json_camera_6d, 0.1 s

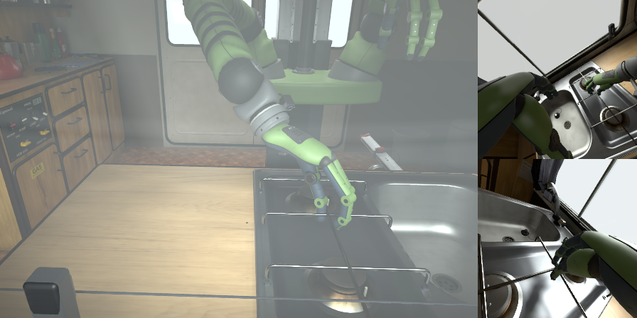R 124 89 542, 16 95 27, 67 9 -74, 16, tips 18 52 144, 26 82 145, 7 84 146. L 270 -192 565, -1 91 41, 3 -41 91, 118, tips 15 27 141, 23 -110 144, 6 -110 144. Camera 1146, 2 -91 -40
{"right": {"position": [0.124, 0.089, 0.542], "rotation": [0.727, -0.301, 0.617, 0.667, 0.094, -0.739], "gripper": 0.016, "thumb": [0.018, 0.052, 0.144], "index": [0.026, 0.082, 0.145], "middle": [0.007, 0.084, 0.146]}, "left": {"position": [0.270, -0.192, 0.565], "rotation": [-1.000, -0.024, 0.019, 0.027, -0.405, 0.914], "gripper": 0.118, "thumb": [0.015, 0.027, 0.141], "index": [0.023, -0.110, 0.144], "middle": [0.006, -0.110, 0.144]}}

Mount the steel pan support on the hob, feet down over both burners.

{"right": {"position": [0.123, 0.093, 0.544], "rotation": [0.724, -0.304, 0.619, 0.669, 0.092, -0.738], "gripper": 0.000, "thumb": [0.018, 0.057, 0.143], "index": [0.026, 0.080, 0.145], "middle": [0.007, 0.082, 0.146]}, "left": {"position": [0.270, -0.192, 0.565], "rotation": [-1.000, -0.025, 0.019, 0.027, -0.404, 0.914], "gripper": 0.118, "thumb": [0.015, 0.027, 0.141], "index": [0.023, -0.110, 0.144], "middle": [0.006, -0.110, 0.144]}}
